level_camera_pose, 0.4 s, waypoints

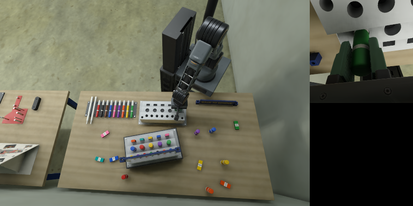R 92 967 354, 0 100 -1, -100 0 4, 24. Base. Camera 1934, -6 92 38, 100 6 0
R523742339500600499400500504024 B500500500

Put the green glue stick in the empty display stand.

R523746339500600499400500504039
